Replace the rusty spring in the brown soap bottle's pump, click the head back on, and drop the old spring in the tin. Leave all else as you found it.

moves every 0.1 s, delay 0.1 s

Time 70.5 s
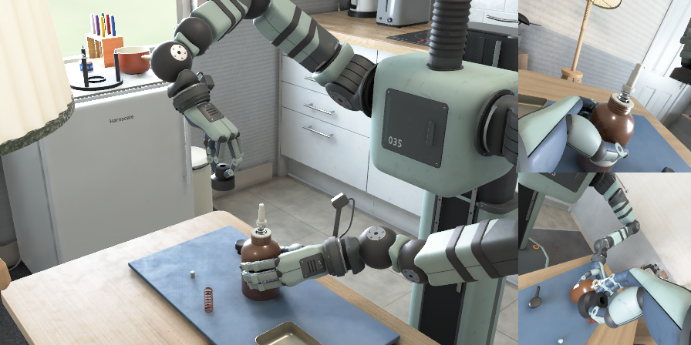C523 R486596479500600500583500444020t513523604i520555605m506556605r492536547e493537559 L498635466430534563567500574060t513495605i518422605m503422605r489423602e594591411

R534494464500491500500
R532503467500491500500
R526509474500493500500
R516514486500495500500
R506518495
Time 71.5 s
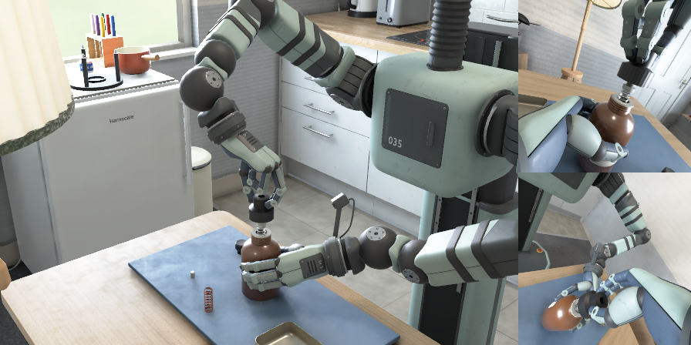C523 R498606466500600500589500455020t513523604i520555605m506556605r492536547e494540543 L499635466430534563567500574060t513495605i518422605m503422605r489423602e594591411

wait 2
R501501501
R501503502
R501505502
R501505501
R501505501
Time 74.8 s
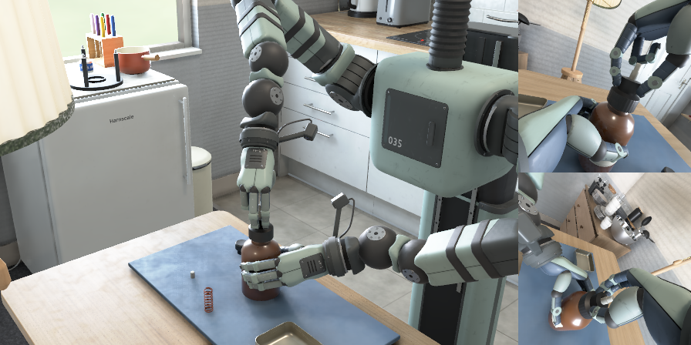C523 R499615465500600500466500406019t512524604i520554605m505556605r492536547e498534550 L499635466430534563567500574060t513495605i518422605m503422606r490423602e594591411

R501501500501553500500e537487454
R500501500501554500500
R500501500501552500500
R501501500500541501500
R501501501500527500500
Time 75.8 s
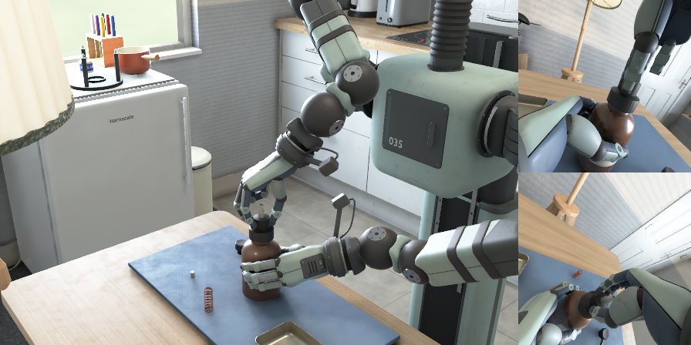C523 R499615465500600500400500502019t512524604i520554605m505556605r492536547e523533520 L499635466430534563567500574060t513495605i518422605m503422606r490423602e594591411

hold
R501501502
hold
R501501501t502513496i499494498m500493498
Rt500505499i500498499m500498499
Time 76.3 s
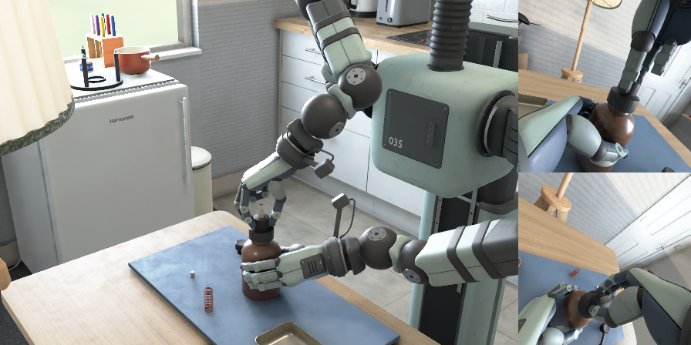C523 R498615465499600500400499503020t512523604i520555605m505557605r492536547e525533519 L499635466430534563567500574060t513495605i518422605m503422606r490423602e594591411

Rt500499500i500501500m500501500
R500501502
R500501503501496500500t500499500i500501500m500501500
R500500503500477500500i500501500m500501500
R500499502499456500500t500497500i500503500m500503500
R500499502499445500500t500496500i500504500m500504500
R500499502499442500500m500502500
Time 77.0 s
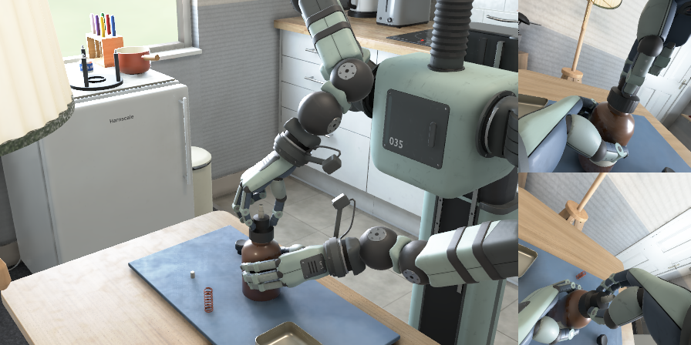C523 R498615465500600500407500462026t513520604i521558605m505559605r492536547e516528532 L499635466430534563567500574060t513495605i518422605m503422606r490423602e594591411

R501499501499443500500t500498500i500503500m500501500r500499503
R501499501499443500500r500498505
R500499502499442500500r500498506
R499499501499442500500r500499505
R499499501499442501500i499500500e475525511
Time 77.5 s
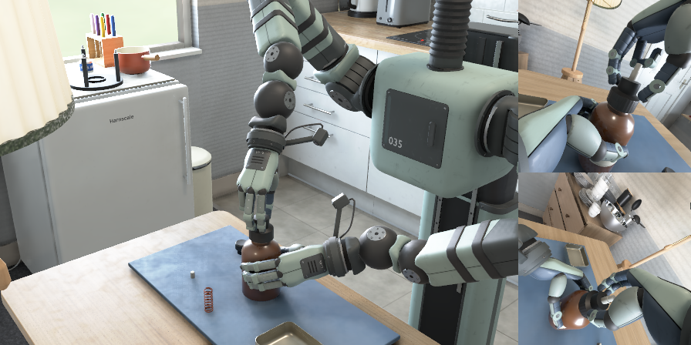C523 R498615465500600500486500401031t513517604i521561605m505561605r492534553e496535553 L499635466430534563567500574060t513495605i518422605m503422606r490423602e594591411

R500499500499442501500r500500502
R500500501499442500500
R500500501499442500500
R501500501500442500500
R501500501500442501500
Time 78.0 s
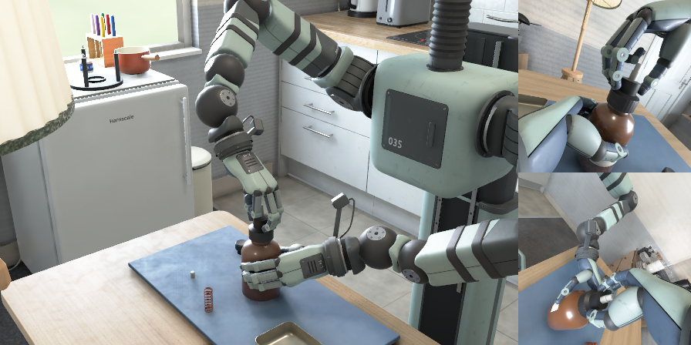C523 R498615465500600499578500438032t513517604i520561605m505561605r492534555e493543543 L499635466430534563567500574060t513495605i518422605m503422606r490423602e594591411

R501501501500443501500
R501500502500443500500
R501500502500443500500
R501500502500446500500t500501500i500499500m500499500
R501500502500466500500t500505500i500496500m500496500
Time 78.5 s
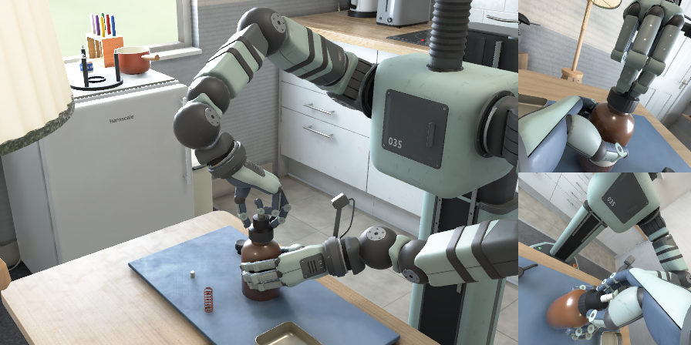C523 R498615465500600500593500536031t513517604i520561605m505561605r492534555e503552519 L499635466430534563567500574060t513495605i518422605m503422606r490423602e594591411

R501499502500487500500
R500499503t500504500i500496500m500496500
R500499503500500500500t500504500i500496500m500496500
Rt500499500i501500500m501500500
R500500501500504500500t501507498i500498499m500498499r500500499
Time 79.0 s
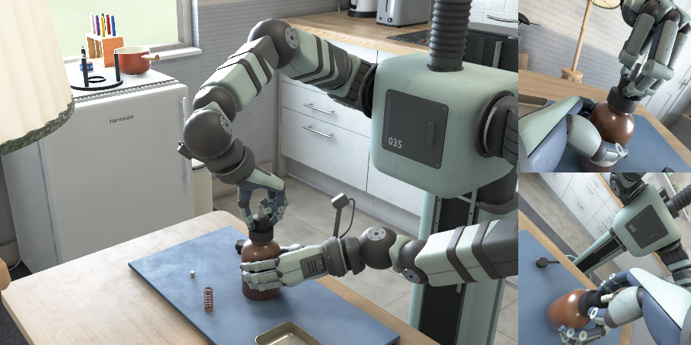C523 R498615465500600500583500555023t512521605i520556605m505557605r492534555e504553517 L499635466430534563567500574060t513495605i518422605m503422606r490423602e594591411

R500500501500524500500t502515496i499495499m500494498r500500498
R501499502500545500500t502519494i499492498m500491497r500500497
R501499503500556500500
R501498502500557500500t502518494i499491497m500490496r500500498
R501498501500557499500r500500498e480487548
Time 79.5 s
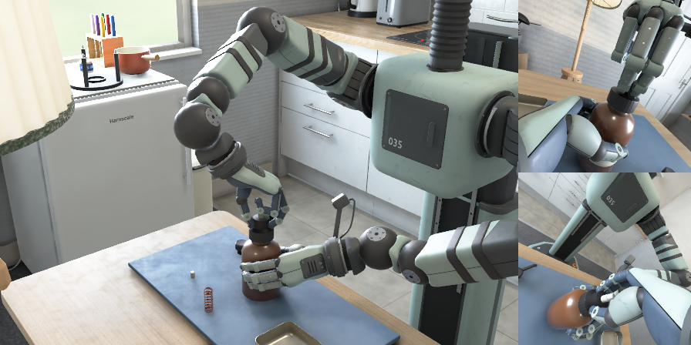C523 R498616465499600500599501484019t512524604i520555605m506556605r492534552e496546533 L499635466430534563567500574060t513495605i518422605m503422606r490423602e594591411

R501498501500557499500r500500498
R501498501500557500500t504518494i498492498r500500498
R501498500500558500500
R501498500500558500500r500501498
R502498500500557500500e508487512
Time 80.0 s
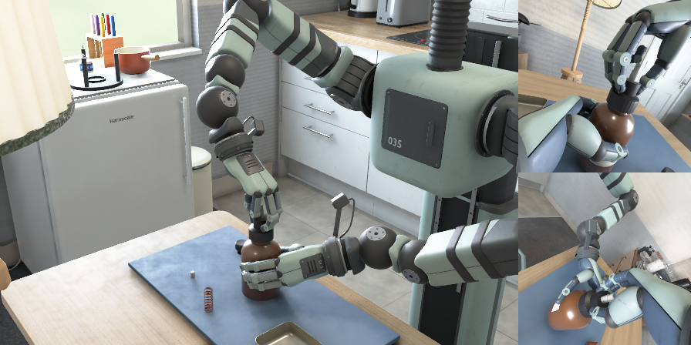C523 R498616465500600500546500411019t512524604i520555605m506556605r492534550e492539553 L499635466430534563567500574060t513495605i518422605m503422606r490423602e594591411

R502498500500557500500
R501498500500558500500t504518494r500501499
R501499499501558500500
R502499499501557500500
R501499499501557500500e542491448
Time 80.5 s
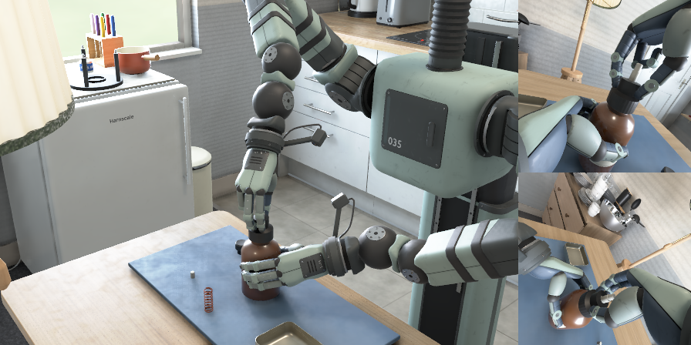C523 R498616466500600501447501415019t512524604i520555605m506556605r492535548e506529543 L499635466430534563567500574060t513495605i518422605m503422606r490423602e594591411

R500499499500558500500
R500499500501559500500
R501499501501555501500
R501499501500535501500
R501499501
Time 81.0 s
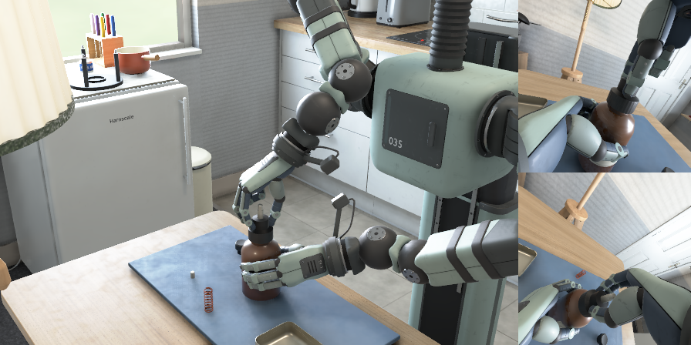C523 R498616465500600500400500499019t513524604i520555605m506556605r492535548e524533520 L499635466430534563567500574060t513495605i518422605m503422606r490423602e594591411

R499499502500502500500
hold
R501499501
R501499501t503514496i499493498m499493497r500501499
Rt501505499i500498499m500498499r500500499
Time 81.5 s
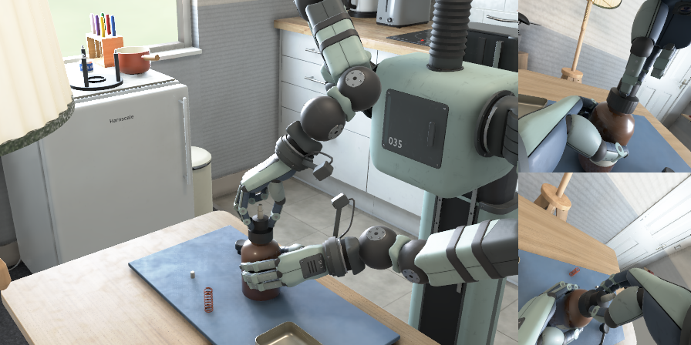C523 R498616465499600500400499503019t513524604i520555605m506556605r492536548e525533519 L499635466430534563567500574060t513495605i518422605m503422606r490423602e594591411

Rt500499500i500501500m500501500r500499500
Rr500499501
R500499501500497500500i500501500m500501500r500500501
R500499501500477500500t500499500i500501500
R500499501499456500500t500497500i500503500m500503500e470487536
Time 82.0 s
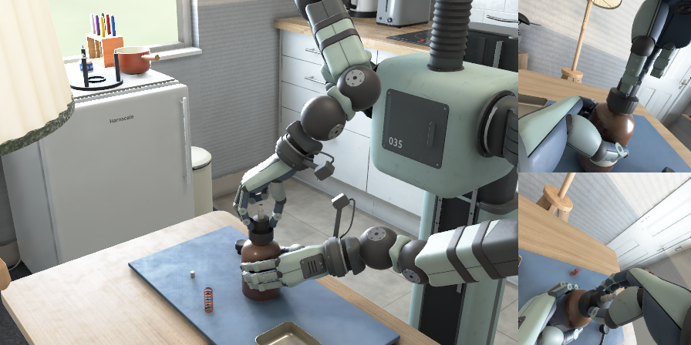C523 R498616465499600501400499491024t513521604i521557605m505558605r492535548e523531522 L499635466430534563567500574060t513495605i518422605m503422606r490423602e594591411

R501499503499445499500t500496500i500504500m500504500
R501499503499443500500i500503500m500503500
R501499501499442500500r500499502
R500499501499442500500r500499504
R499499501499442500500i499501500r500499505
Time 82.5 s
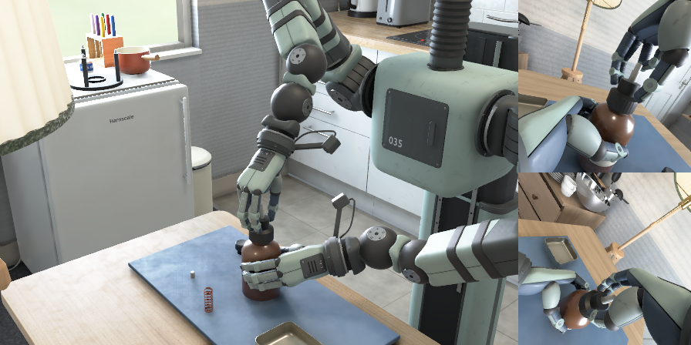C523 R499616465500600501456501410031t512518604i521561605m505561605r492535550e502531547 L499635466430534563567500574060t513495605i518422605m503422606r490423602e594591411

R499499501499442500500r500499505
R500500501499442500500e476525512
R500500501499443500500r500500502
R500500501499442501500
R500500500499442501500m500501500
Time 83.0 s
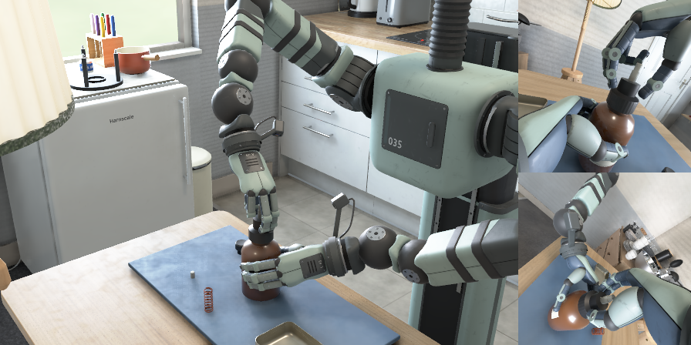C523 R498616465500600500555500417032t512517604i520562605m505561605r492534555e492541551 L498635466430534563567500574060t513495605i518422605m503422606r490423602e594591411

R501501501500442500500
R501500501500442500500
R501500501499443500500
R502500502499443500500 Lm501511499r499505500
R501500502500442500500
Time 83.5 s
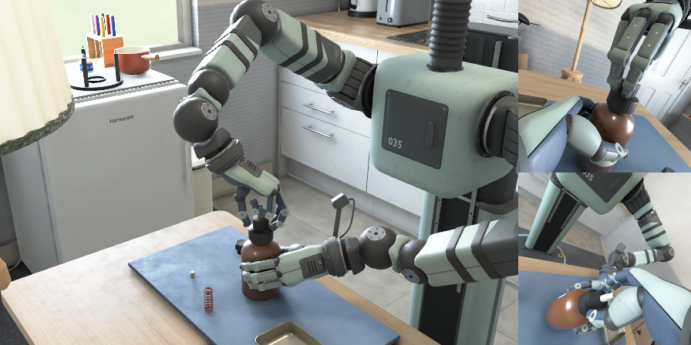C523 R498616465500600499600500506032t512517604i520562605m505562605r492534555e498548528 L498635466430534563567500574060t513495605i518422605m504422606r490423602e594592411

R501500502500446501500t500501500i500499500m500499500
R501500502500466501500t500505500i500496500m500495500
hold
R500499503500498500500i500496500m500495500
Rt500504500i500496500m500495500
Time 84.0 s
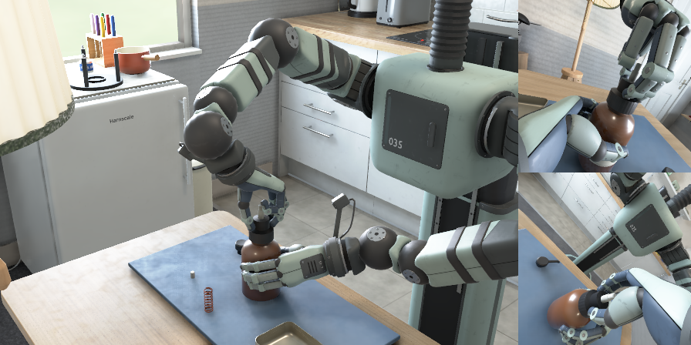C523 R498616465500600500584500555024t512521604i520558605m505557605r492534555e504553517 L499635466430534563567500574060t513495605i518422605m504422606r489423602e594592411

Rt500499500i500496500m500501500
R501500501500505500500t501505499i500499500m500498499
R500500501500524500500t501512497i500497499m500495498r500500498
R500499501500544500500t501511497
R500499502501555499500t501508498m500496499r500500497
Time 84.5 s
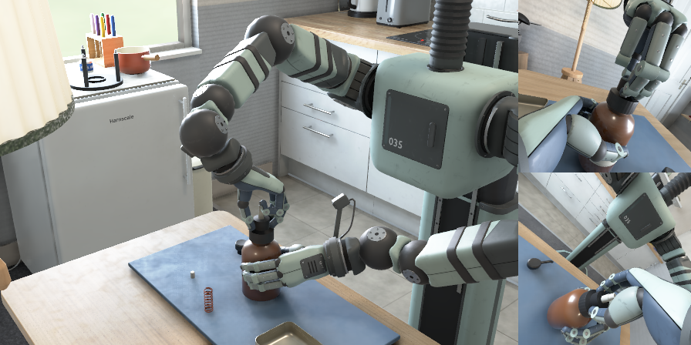C523 R498616465500600500599501515021t512523604i520556605m505556605r492534553e500550523 L499635466430534563567500574060t513495605i518422605m504422606r489423602e594591411

R501498502500558499500t502509498i499496499
R501498501500557500500t502511497i499495498m500494498r500500498e480486549
R501498501500557500500r500500498
R501498501500557500500t502513497i499494499m500493498r500500498
R501498500500557500500t503514497i499493499r500500498
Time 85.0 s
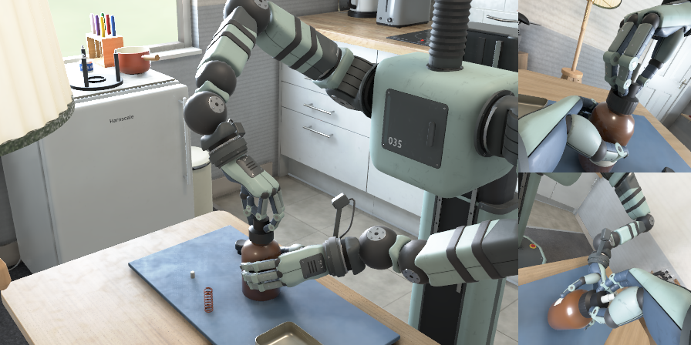C523 R498616465500600500571500429020t512523604i520556605m506556605r492534550e491543548 L499635466430534563567500574060t513495605i518422605m504422606r489423602e594591411

R501498500500557500500t503513497i499494499r500500498
R501498500500558500500t503515495i498493498m499492497r500501498e507487512 Lr501506501
R502499500500558500500t503517495i498492498m499491497
R501499500500557500500t503519494i498491497m499490496r500501499
R501499499500557500500r500501499 Lr500504500
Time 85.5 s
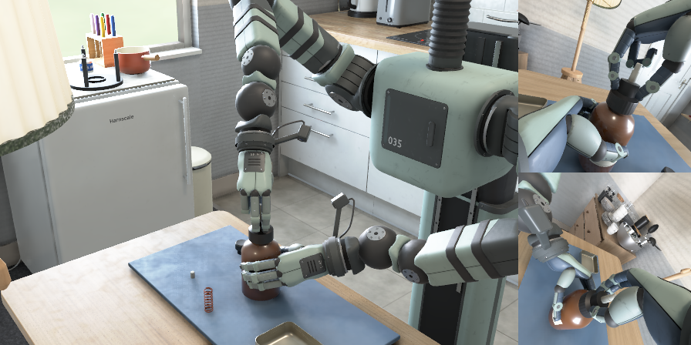C523 R498616466500600500465500406019t512524604i520556605m505556605r492535548e497534551 L498635467430534563567500574060t513495605i518422605m504422606r490423603e594591411

R501499499501558500500
R501499499501558500500
R500499499500558500500e541500447
R500499500500558500500
R500499501500555500500
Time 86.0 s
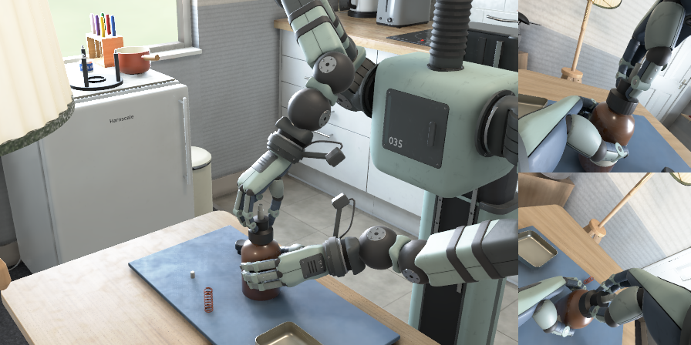C523 R498616465500600500404500472019t512524604i520555605m505555605r492536547e518530527 L499635466430534563567500574060t513495605i518422605m504422606r490423602e594591411

R500499502500536500500
R500499502t503515495i499492498m500492497
R500499503500502500500t503512496i499494498m501494497
hold
Rt502510498i499495499m500495499
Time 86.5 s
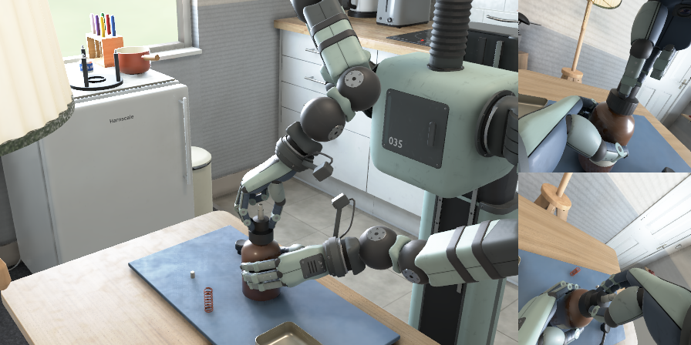C523 R498616465500600500400500504020t513523604i520556605m505556605r492536547e523533519 L499635466430534563567500574060t513495605i518422605m504422606r490423602e594591411

R500499501t500504500i500498500m499498500
Rt499500500i500500501m499500500
Ri500501500m500501500
R500499501500496500500t500500499
R500499501500477500500t500499500i500501500m500501500
R500499501500456500500t500497500i500503500m500503500
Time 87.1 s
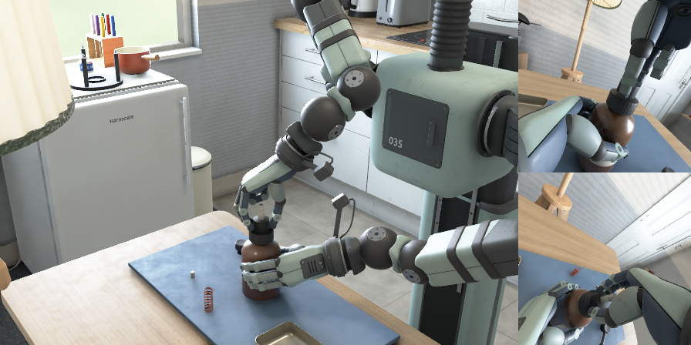C523 R498616465500600500400500498023t512522604i520557605m505557605r492536547e521532522 L499635466430534563567500574060t513495605i518422605m504422606r490423602e594591411

R500499502499445500500t500495500i500504500m500505500r500499502
R501499503499443500500t500495500r500499504e456499551
R501499502499443500500t500497500m500502500r500498505
R500500501499442500500t500499500r500499505
R500499501499442500500t500501500m501500500r500499504
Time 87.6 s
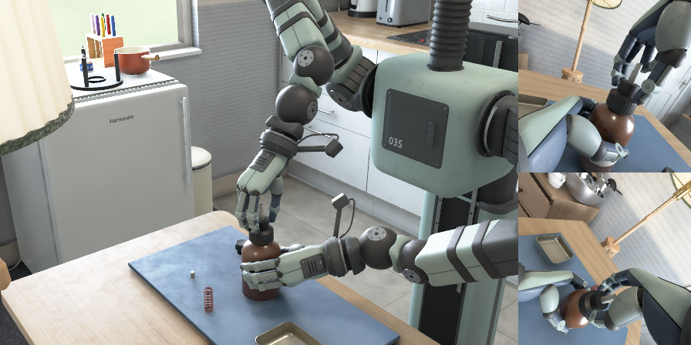C523 R498616465500600501447500415033t512516605i520561605m505562606r492534552e501532547 L499635466430534563567500574060t513495605i518422605m504422606r490422602e594591411

R500499501499442500500r500500503
R500500501499442500500
R500500500499442500500
R500499500499442501500
R500500501499442501500
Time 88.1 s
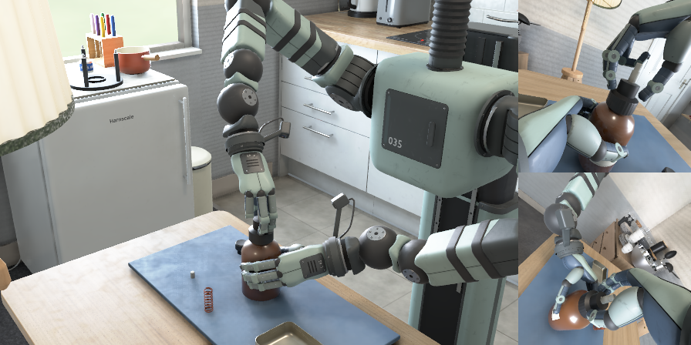C523 R498616465500600500546500411032t513517605i520561605m506562606r492534555e491541551 L499635466430534563567500574060t513495605i518422605m504422606r490422602e594591411

R501500501499442500500
R501500501500442500500
R501500501500443500500
R501500502500443500500
R501500502500442500500
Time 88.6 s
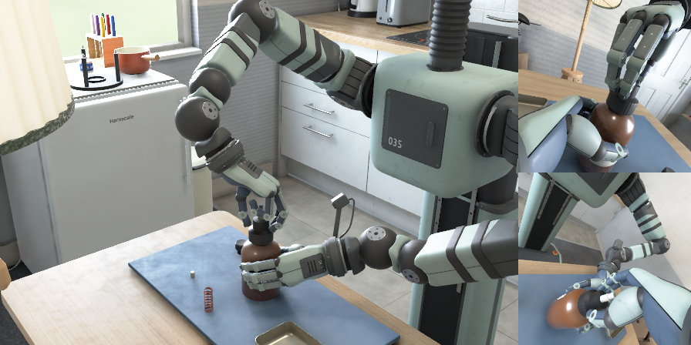C523 R498616465500600500600500495032t513517605i520561605m506562606r492534555e498548527 L499635466430534563567500574060t513495605i518422605m504422606r490422602e594591411

R501500502500446500500t500502500i500498500m500498500
R501500502500466500500t500505500i500494500m500494500
Rt500505500
Rt500505500i500495500m500494500
R500499502500500500500t500501500i500498500m500499500 Li500517500m499511499r500505500
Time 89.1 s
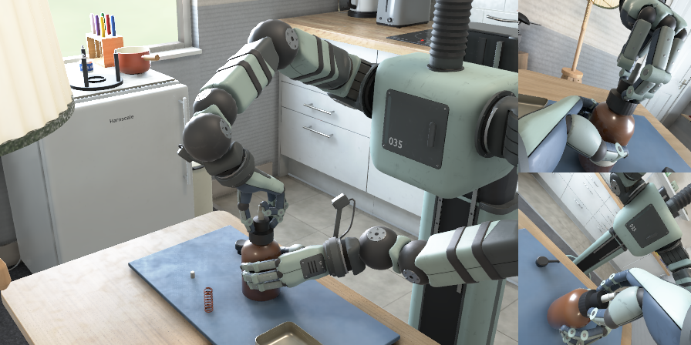C523 R498616465500600500584500555023t513521605i520557606m506557606r492534555e504553517 L499635466430534563567500574060t513495605i518422605m504422606r490422602e594591411

Rt501508498i499495499m499496498r500500499
R501500501500504500500t502515495i499492497m499493496r500500497
R501499502500522500500t502519494i498490497m499491496
R501499502500542500500
R500499502500552500500t502519494i498490497m500491497r500500498
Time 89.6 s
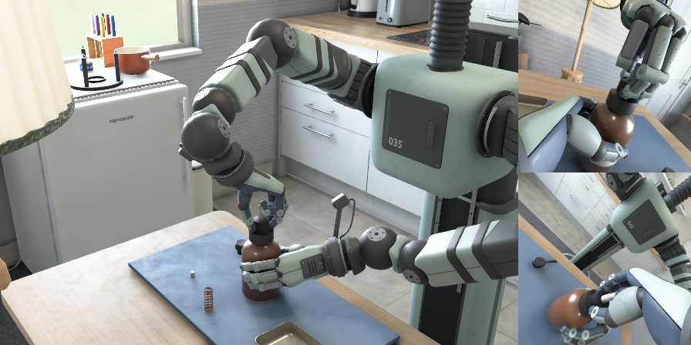C523 R498617465500600500596500527019t512523604i520555605m505555605r492534552e500551522 L499635466430534563567500574060t513495605i518423605m503422605r490423602e594591411

R500498502500554500500r500500498
R501498501500554500500r500500498e479488546
R501498501500554500500
R501498501500554500500r500500498
R501498501500554500500
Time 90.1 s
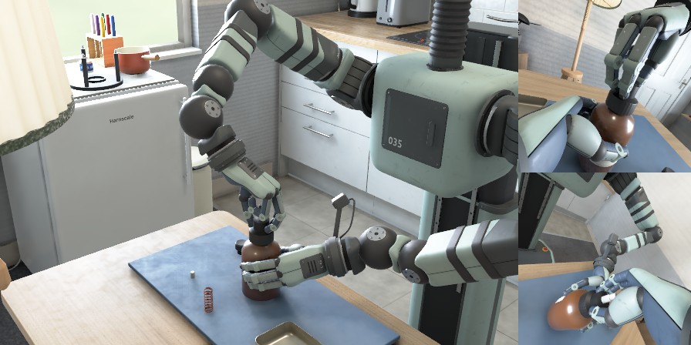C523 R498617465500600500582500443019t512523604i520555605m505555605r492534550e491544546 L499635466430534563567500574060t513495605i518422605m503422605r489423602e594591411

R501498500500554500500
R501498500500554500500r500501499
R501498500500554500500
R501498500500552500500e515485493
R501498499500543500500r500501499
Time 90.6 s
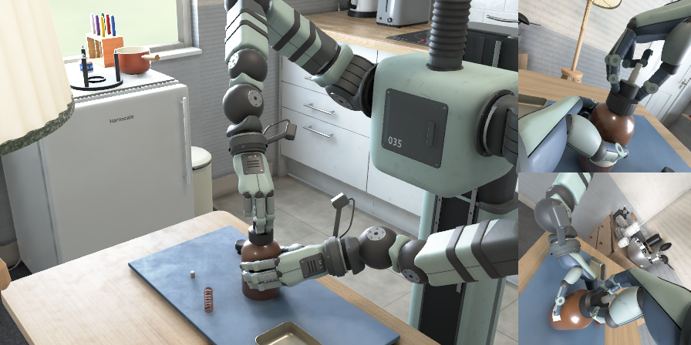C523 R498617466500600501499501400019t511523604i520555605m505555605r492535548e494537553 L498635467430534563567500574060t513495605i518423605m503422605r490423602e594591411

R500498499500532500500
R500498500500527500500
R501498501500526500500
R501498500500526500500
R501498500500526500500
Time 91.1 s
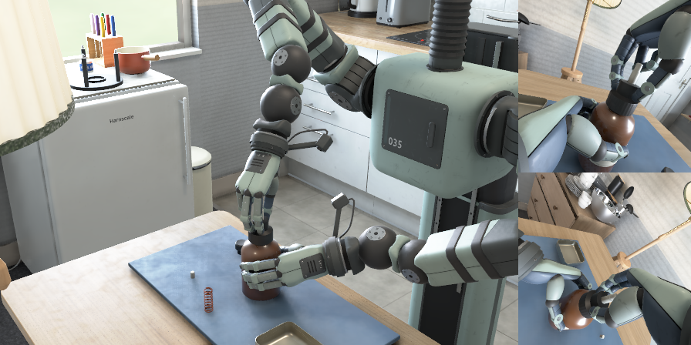C523 R498617465500600500441500419019t511523604i520555605m505555605r492536547e504531543 L499635466430534563567500574060t513495605i518423605m503423605r490423602e594591411

R501498501500526500500
R501498501500524500500t506519494r500501499
R500498501500519500500
R500499502500493500500
hold
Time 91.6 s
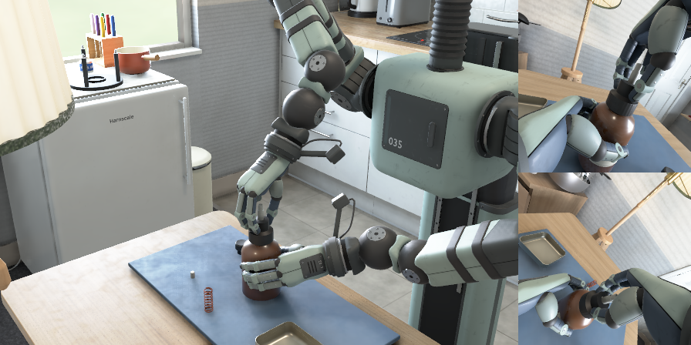C523 R498617465500600500418500442019t509524604i520555605m505556605r492536547e510529536 L499635466430534563567500574060t513495605i518423605m503423605r490423602e594591411

hold
hold
hold
Rt504511497i499494498m500495498
Rt500501500i500499500m500499500
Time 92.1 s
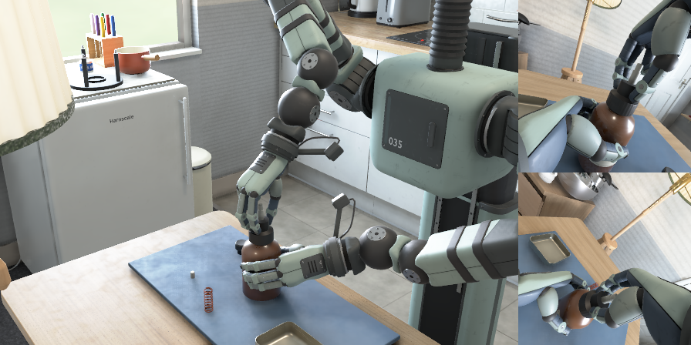C523 R498617465500600500426500433019t511523604i520555605m505555605r492536546e509530538 L499635466430534563567500574060t513495605i518423605m503423605r490423602e594591411

Rt500499500i500501500m500501500 L500499502
R501499501
Rt500499500i500501500m500501500
Ri500501500m500501500
Rt500496500i500504500m500505500
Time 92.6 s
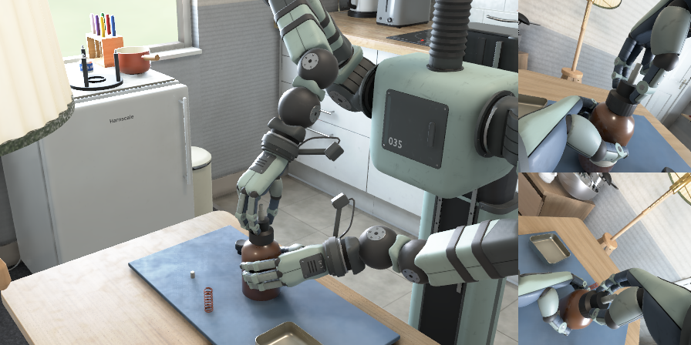C523 R498617465500600500426500433024t510521604i520557606m505558606r492536546e509530538 L499635466430534563567500574060t513495605i518423605m503423605r489423602e594591411

R500497502t502493500i500507500m500508500r500499504
R500487502t502492500i500508500m500508500r500497505
R500475502500499500500t502494500i500506500r500498506
R500469503500498500500r500499505
R499471506500496500500r500500504
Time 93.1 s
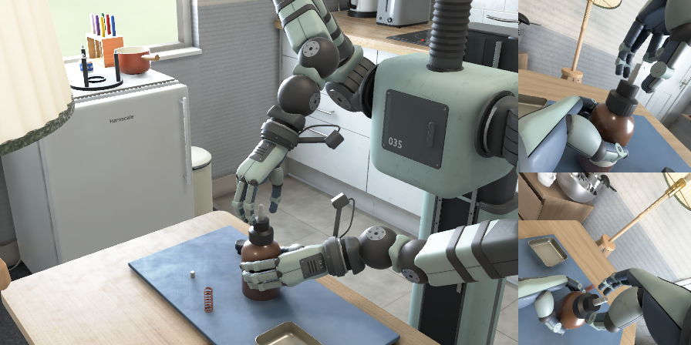C523 R498608466500600500427500432041t512513604i520566606m505566606r492534553e511526542 L499635466430534563567500574060t513495605i518423605m503423605r489423602e594591411

R496479514500491500500
R493486524500487500500
R490493535499483500500
R489497541499481500500e475512556
R488500545500481500500e476519559
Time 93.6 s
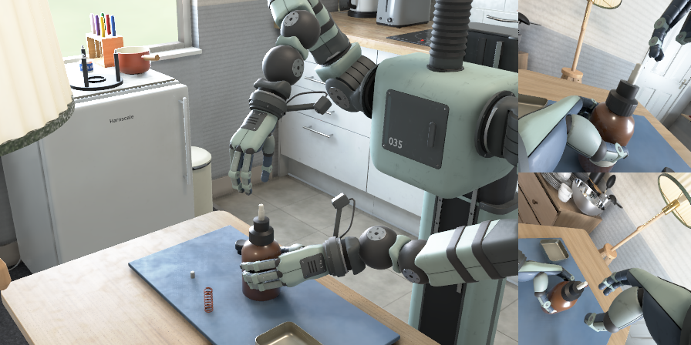C523 R494602479500600500445500416042t512512604i520566606m505567606r492534555e503527564 L499635466430534563567500574060t512495605i518423605m503423605r489423602e594591411

R487503544500481500500
R490511538500480500500
R492519529500480500500
R495529519500480501500 Lt503468495i498516500m501510499r501505500
R498538511500481501500
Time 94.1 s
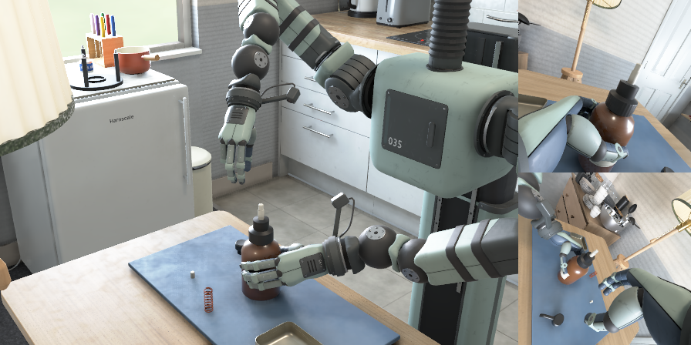C523 R489610496500600499478499402042t512512604i520566606m505567606r492534555e494540587 L498635467430534563567500574060t513495605i518423605m503422605r489423602e594591411

R500545505500481500500
R500547502500481500500
R500545500500482500500
R501539500500484501500
R501530500500489501500
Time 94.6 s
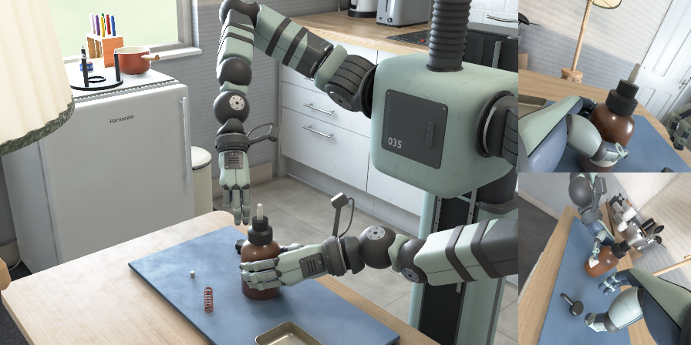C523 R488633497500600500511500401042t512512604i520566606m505567606r492534555e486552584 L498635467430534563567500574060t513495605i517422605m503422605r490423602e594591411

R501521501500493500500
R501510501
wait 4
R501499500
Lt501468495i500517500
hold
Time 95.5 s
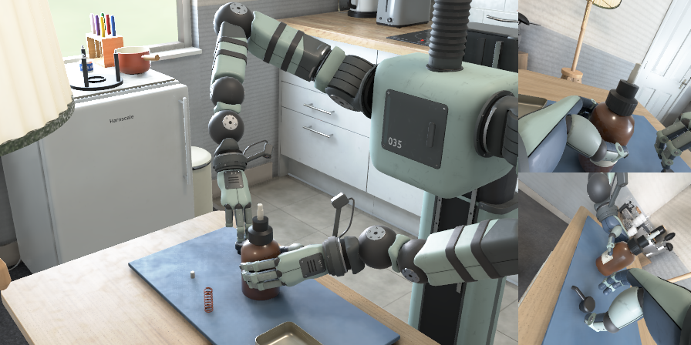C523 R488639497501600500517500401042t512512604i520566606m505567606r492534555e484555582 L498635467430534563567500574060t513495605i517422605m503422605r490423602e594591411

hold
R501500500500504501500t500501500i500499500m500499500
R501500500500508501500
R502501501500512500500
R501502501500513500500
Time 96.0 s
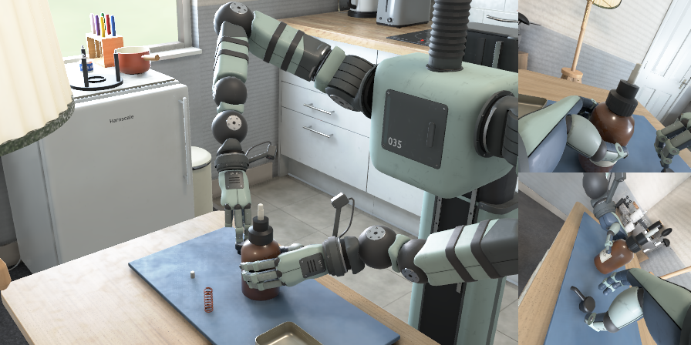C523 R489639497500600500507500400041t512513604i520566606m505566606r492534555e484554583 L498635467430534563567500574060t513495605i517422605m504422605r490423602e594591411

R501507501500510500500e497506498
R501512501500506500500t500502500i500498500m500498500
R501515501500503500500t500505500i500494500m500494500
R501513501t500508500i500491500m500491500
R501507501t500510500i500489500m500489500
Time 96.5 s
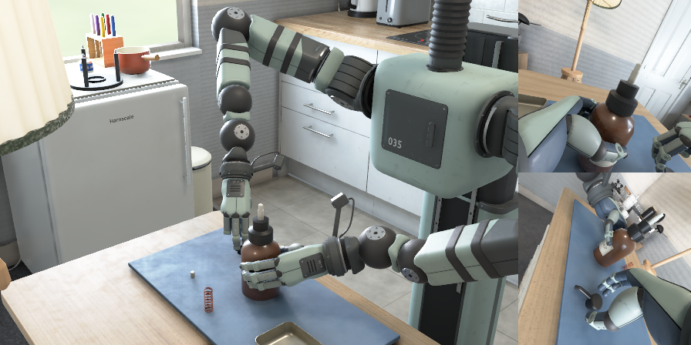C523 R488645498500600500496500400031t512517605i520560606m505560606r492534555e482558581 L498635467430534563567500574060t513495605i517423605m504422605r490423602e594591411

Rt500510500i500494500m500494500
R501499500t500504500i500495500m500495500
Rt501504499i499496499m500497499
Rt502514495i498492497m500492496r500500498
Rt503524491i498488495m499488494
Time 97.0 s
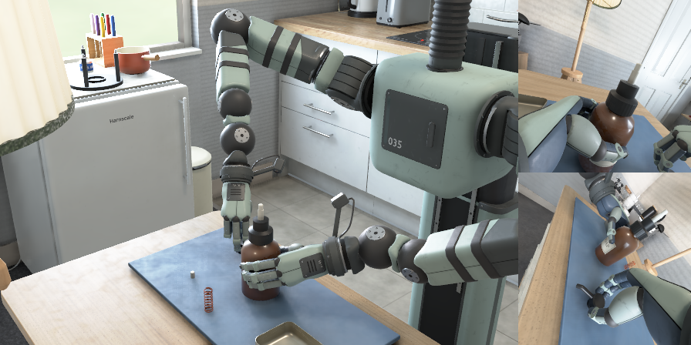C523 R489645498500600500496500400020t512522605i520554606m505554606r492534555e482558581 L498635467430534563567500574060t513495605i517423605m504422605r490423602e594591411

Rt503525491r500500497
Rt503525491i498487496m500488495
Rm500488495r500500498
Rr500500498
Rt502525491r500500498
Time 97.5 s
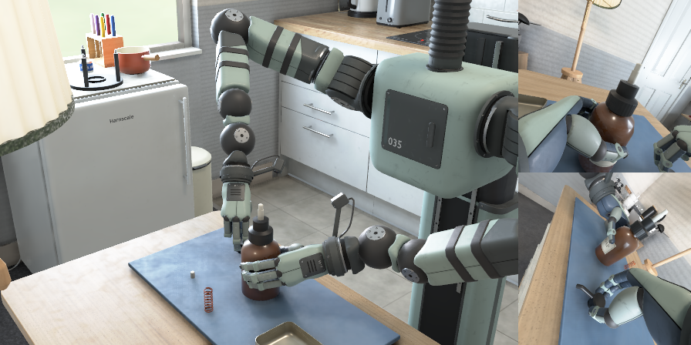C523 R489645498500600500496500400018t513523604i520553605m505554605r492534551e482558581 L498635467430534563567500574060t513495605i517423605m504422605r490423602e594591411

hold
R501498500r500500498
R501489500500497500500
R501478500500493500500
R501468501500488500500r500501499
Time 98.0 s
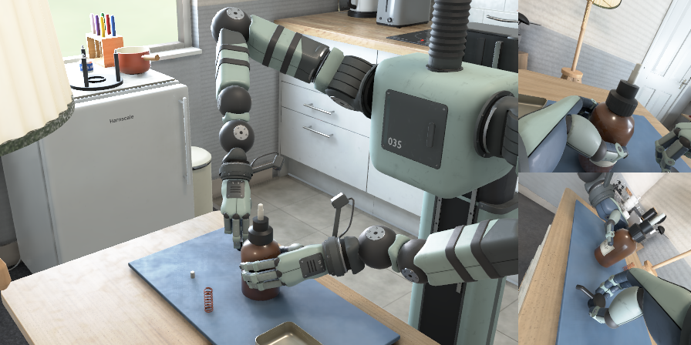C523 R489640498500600500503500400018t512523604i520553605m505554605r492534549e483556582 L498635467430534563567500574060t513495605i517423605m504422605r490423602e594591411

R501463501500484500500
R501460500500482500500
R501459500500481500500r500501499
R501459500500481500500 Lt503468495i500516500r499505500
R501459500500481500500
